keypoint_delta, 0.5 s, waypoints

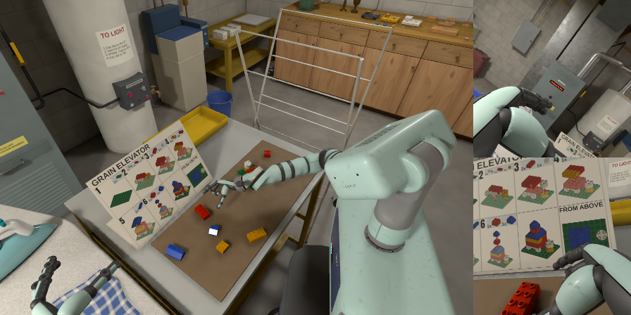R -109 833 671, -63 58 -52, -64 0 77, 55, tips 13 -6 104, 13 85 105, 5 37 62. L -241 397 193, 7 13 99, 100 -3 -7, 81, tips 13 10 103, 18 -89 104, 3 -89 105. Base. Camera 893, -1 68 74, 100 1 0

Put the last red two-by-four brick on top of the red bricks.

R472529480503498499505498489t500500500i500500500m500501499 L500500500
